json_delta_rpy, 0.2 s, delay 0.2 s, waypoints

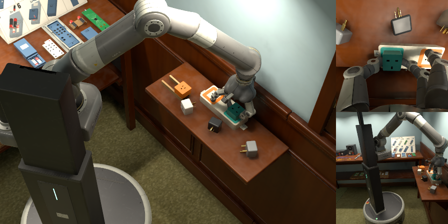R 287 -579 65, 2 4 -100, 59 81 4, 43, tips 0 -34 175, 30 94 176, 0 32 178, -30 95 176. Base. Camera -958 -581 1652, 59 13 -80, 22 -98 1

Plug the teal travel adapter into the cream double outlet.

{"arm": {"position": {"x": 0.4, "y": -0.1, "z": 3.0}, "rotation": {"roll": -0.5, "pitch": 0.1, "yaw": -0.3}, "grip": 0.33, "thumb": {"thumb_x": 0.0, "thumb_y": -5.1, "thumb_z": 0.6}, "index": {"index_x": 0.0, "index_y": 0.1, "index_z": -0.1}, "middle": {"middle_x": 0.0, "middle_y": 4.7, "middle_z": 0.6}, "ring": {"ring_x": 0.0, "ring_y": -0.4, "ring_z": 0.2}}}
